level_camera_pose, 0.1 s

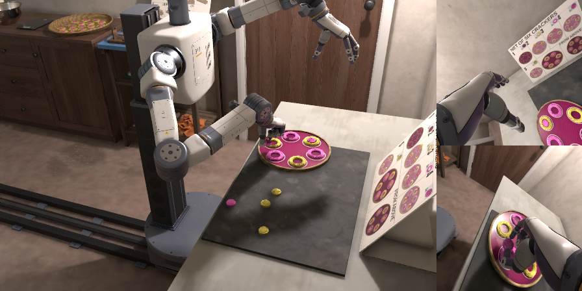R 130 834 1286, -1 100 0, 56 0 83, 14, tips 17 26 106, 17 66 108, 6 44 68, -10 41 60, -22 40 55. L 339 538 1306, 0 100 0, -93 0 38, 96, tips 15 12 123, 21 -106 124, 4 -106 125, -13 -107 122, -28 -104 102. Base. Camera 894, -3 54 84, 100 6 0
R532709571499600500556500583014t500500500i500500500m500500500r500500500l500500500 L585635576500600500407500538096t500500500i500500500m500500500r500500500l500500500 B500500500

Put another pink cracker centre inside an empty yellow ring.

R536710581500600500559500581011t500502499i500497499
